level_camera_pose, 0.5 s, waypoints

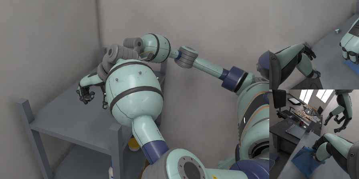R -39 457 673, 1 100 1, -47 2 -88, 0, tips 16 43 122, 23 56 125, 5 54 123, -10 43 56. L -128 388 552, -5 100 3, 91 5 -42, 53, tips 15 -13 125, 24 -80 125, 6 -81 125, -10 -40 66. Camera 911, 0 52 85, 100 0 0
R490614418501600501453502412000t500500500i500500500m500500500r500500500 L468597388495600503591505458053t500500500i500500500m500500500r500500500

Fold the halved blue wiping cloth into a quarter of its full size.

R496611421504600502424504435000t502520491i498488496m500491495
